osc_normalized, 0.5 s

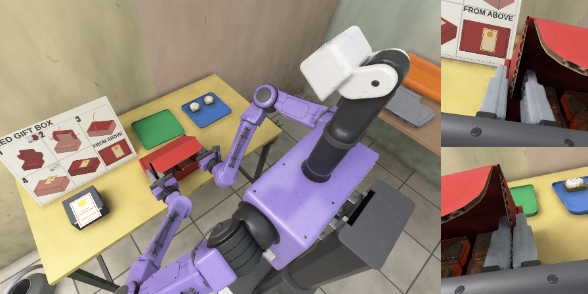R 509 2 107, 99 -10 -13, -10 -99 -1, 6. L 529 213 106, 99 -8 -12, -8 -100 0, 20. Base. Camera 7 381 940, 41 -44 -80, -69 -72 4

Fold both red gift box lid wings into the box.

[0.000, 0.000, 0.000, 0.000, 0.000, 0.000, 0.99, -0.342, 0.103, 0.034, 0.006, 0.101, -0.003, 0.57, 0.000, 0.000, 0.000]
